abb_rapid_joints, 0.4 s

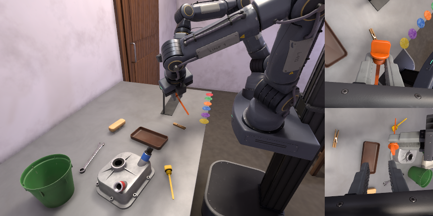R joints -35 43 11 68 5 66 33, 433 192 317, -10 52 -85, -12 84 53, 30. L joints 48 12 27 100 10 69 -68, 407 294 231, 10 -55 -83, -69 -64 34, 18. Torso joints 509. Camera 232 884 532, 32 -80 -50, -93 -37 -1
T_ROB_R: MoveAbsJ [-35.2,43.2,10.9,67.9,5.3,65.6,33.5], vmax, fine, tool0;
T_ROB_R: g_MoveTo 30.3;
T_ROB_L: MoveAbsJ [48.0,11.9,27.3,100.2,10.0,68.7,-68.0], vmax, fine, tool0;
T_ROB_L: g_MoveTo 18.4;
Set_torso [509.3];

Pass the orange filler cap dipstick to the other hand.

T_ROB_R: MoveAbsJ [-34.5,45.4,13.8,66.6,8.6,61.2,31.2], vmax, fine, tool0;
T_ROB_L: MoveAbsJ [51.5,12.7,31.9,96.1,15.3,74.1,-97.7], vmax, fine, tool0;
T_ROB_L: g_MoveTo 0.0;
